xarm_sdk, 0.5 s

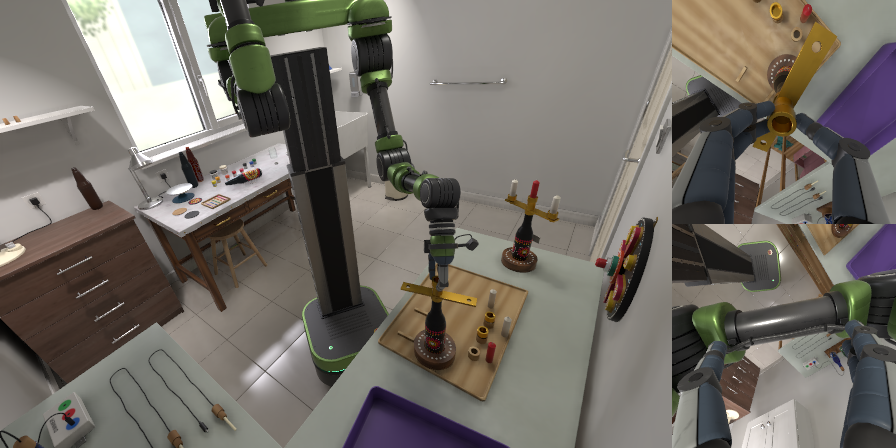R 276 -199 1628, 0 0 -100, 100 0 0, 126, tips 0 -75 146, 12 74 147, -12 74 147. L 672 138 1067, -4 -1 -100, 93 -36 -3, 21, tips 0 19 145, 12 -18 147, -12 -20 147. Base. Camera 1209 -219 1662, -83 17 -53, 28 95 -13
right.set_servo_cartesian([275.9, -199.1, 1627.5, -179.8, 0.0, 90.0])
right.set_gripper_position(850)
right.move_thumb(0.0, -74.8, 145.6)
right.move_index(11.5, 73.6, 146.7)
right.move_middle(-11.5, 73.6, 146.7)
left.set_servo_cartesian([671.8, 137.8, 1066.5, -178.2, 1.3, 68.8])
left.set_gripper_position(144)
left.move_thumb(0.0, 19.4, 144.7)
left.move_index(11.5, -18.3, 146.5)
left.move_middle(-11.5, -19.6, 146.6)
base.move(0.0, 0.0, 0.0)

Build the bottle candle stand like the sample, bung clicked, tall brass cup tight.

right.set_servo_cartesian([275.2, -199.3, 1627.7, -179.8, -0.1, 90.0])
left.set_servo_cartesian([671.2, 137.5, 1059.7, -178.1, 1.1, 38.2])
left.set_gripper_position(38)
left.move_thumb(0.0, -2.6, 134.7)
left.move_index(11.5, 0.7, 139.5)
left.move_middle(-11.5, -0.6, 139.6)
base.move(0.1, 0.1, 0.0)
